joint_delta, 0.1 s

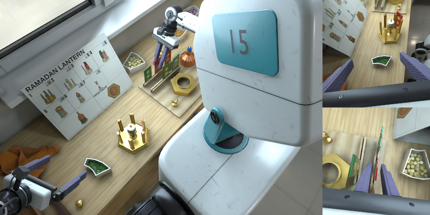R joints 69 36 -63 50 -88 88 -86, 587 -276 100, -3 41 -91, 100 8 0, 24. L joints -1 56 29 115 -80 98 -44, 384 330 243, 28 -61 -74, -91 -41 0, 128. Torso joints 386. Base. Camera 18 248 978, 37 -35 -86, -69 -72 0

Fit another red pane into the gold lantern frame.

R500499500500500500501476 B500500500
